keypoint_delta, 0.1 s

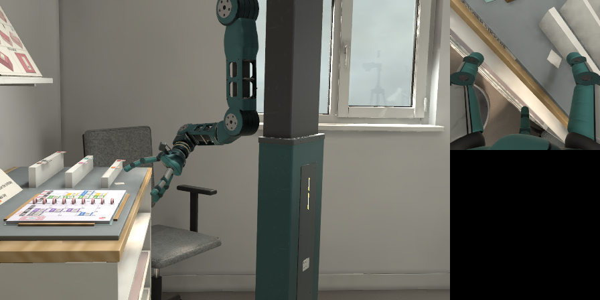R -250 340 1755, -69 67 -29, -42 -5 90, 148, tips 0 -84 152, 73 42 153, -73 42 153. Base. Camera 1205, 0 12 99, 100 -2 0

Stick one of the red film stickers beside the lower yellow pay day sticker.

R498507503505505500496497495t500500500i500499500m500499500 B500500500
